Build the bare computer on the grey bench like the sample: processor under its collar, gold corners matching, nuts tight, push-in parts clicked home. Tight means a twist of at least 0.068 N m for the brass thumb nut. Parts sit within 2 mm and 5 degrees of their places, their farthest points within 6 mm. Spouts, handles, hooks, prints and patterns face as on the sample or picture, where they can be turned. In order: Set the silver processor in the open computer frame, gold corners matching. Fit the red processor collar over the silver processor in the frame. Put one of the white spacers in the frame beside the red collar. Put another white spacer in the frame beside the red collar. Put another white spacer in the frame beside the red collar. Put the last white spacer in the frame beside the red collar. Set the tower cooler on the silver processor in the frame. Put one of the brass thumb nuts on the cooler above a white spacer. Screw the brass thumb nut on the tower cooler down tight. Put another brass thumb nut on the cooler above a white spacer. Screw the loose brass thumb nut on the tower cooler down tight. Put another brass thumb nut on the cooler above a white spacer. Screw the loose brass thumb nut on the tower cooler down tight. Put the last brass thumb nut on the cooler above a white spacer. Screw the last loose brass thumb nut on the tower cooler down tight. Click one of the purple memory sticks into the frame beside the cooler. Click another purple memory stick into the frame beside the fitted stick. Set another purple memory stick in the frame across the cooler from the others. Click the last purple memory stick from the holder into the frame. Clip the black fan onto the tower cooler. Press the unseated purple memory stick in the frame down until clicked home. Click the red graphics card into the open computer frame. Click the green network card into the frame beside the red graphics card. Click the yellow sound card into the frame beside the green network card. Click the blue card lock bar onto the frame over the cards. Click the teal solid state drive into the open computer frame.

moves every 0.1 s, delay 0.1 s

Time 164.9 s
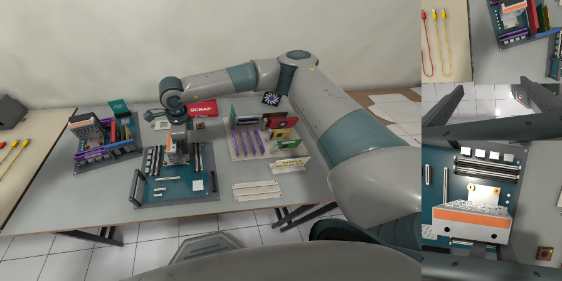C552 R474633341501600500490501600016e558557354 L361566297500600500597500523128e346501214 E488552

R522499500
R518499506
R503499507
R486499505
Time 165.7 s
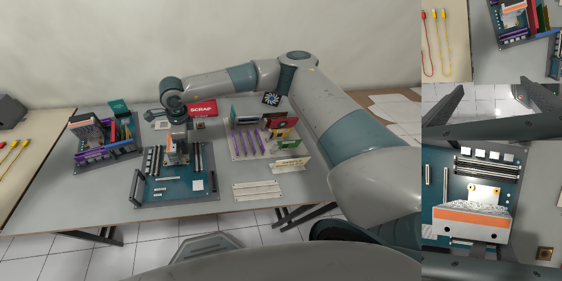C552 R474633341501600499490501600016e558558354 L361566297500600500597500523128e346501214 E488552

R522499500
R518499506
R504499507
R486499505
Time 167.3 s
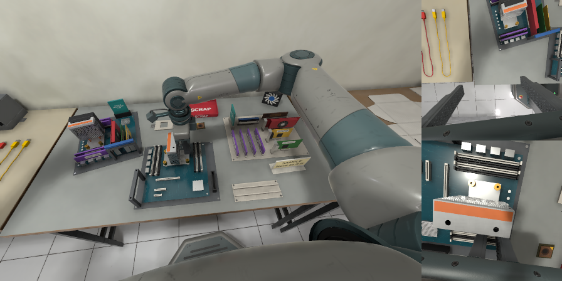C552 R477633341501600500490500600016e560557354 L361566297500600500597500523128e346501214 E488552

hold
hold
R504499498
R508499498
R510499501
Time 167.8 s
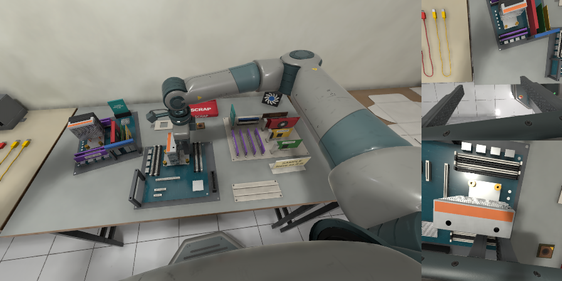C552 R477633341500600500490500600016e561557354 L361566297500600500597500523128e346501214 E488552

R507499506
R494499506
R483499502
R482499496
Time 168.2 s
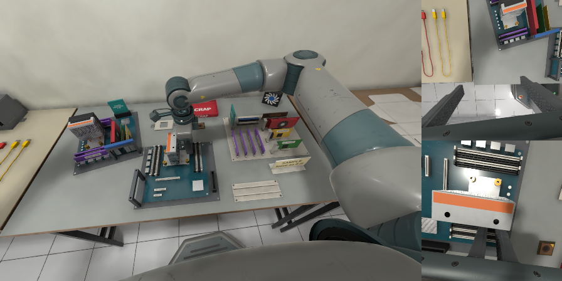C552 R478633342501600499490501599017e560558354 L361566297500600500597500523128e346501214 E488552

R490499492
R506499493
R520499496
R521499503
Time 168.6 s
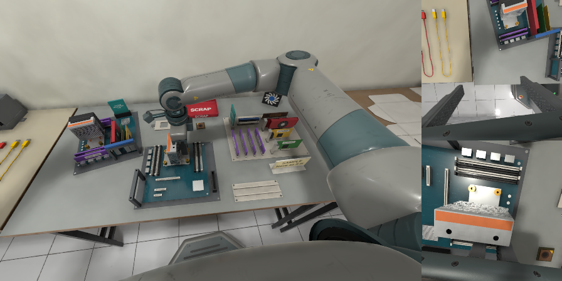C552 R476633341501600500490500600017e560558354 L361567297500600500597500523128e346501214 E488552

R512499507
R494499507
R481499503
R480499496
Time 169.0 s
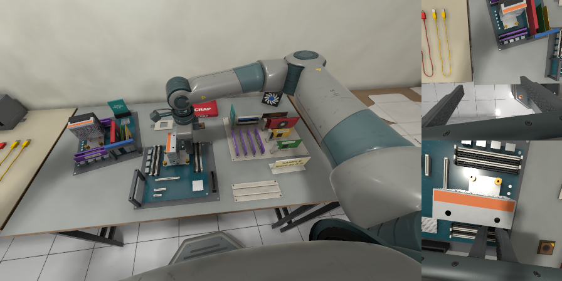C552 R478633342501600499490501600017e560558354 L361566297500600500597500523128e346501214 E488552

R489499492e486498500
R506499493e503497500
R520499496
R521498503
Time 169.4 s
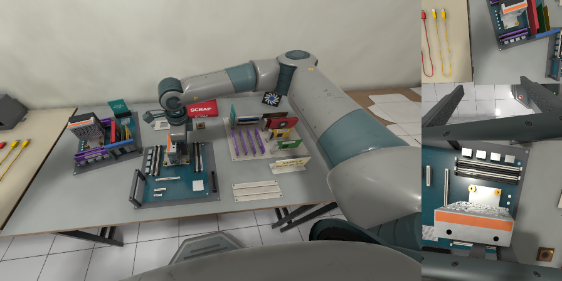C552 R476633341501600500490500600017e560557354 L361567297500600500597500523128e346501214 E488552

R513499507
R496499507500500500500
R481499503
R480499496
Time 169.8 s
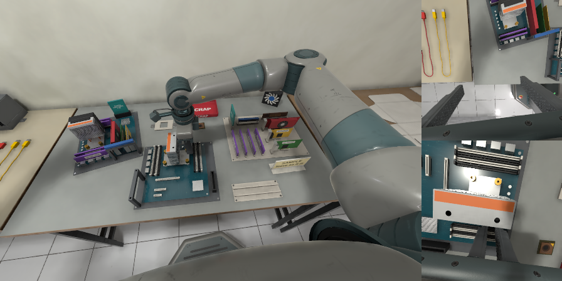C552 R478633342501600500490501599017e560557354 L361566297500600500597500523128e346501214 E488552

R488499492
R506500493
R520499496
R521499503
